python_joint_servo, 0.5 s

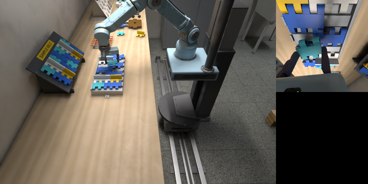R joints -29 44 -9 81 -11 67 76, 604 238 103, -1 -1 -100, 97 23 -1, 64. Torso joints 484. Base. Camera 407 1194 738, 1 -73 -68, -100 0 -1
arm.servo_j([-0.510, 0.762, -0.166, 1.407, -0.185, 1.169, 1.329])
arm.gripper.move(0.064)
torso.move(0.484)
base.move(0.000, 0.000, 0.000)

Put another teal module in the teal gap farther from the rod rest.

arm.servo_j([-0.541, 1.004, -0.223, 0.953, -0.206, 1.427, 1.483])
arm.gripper.move(0.058)
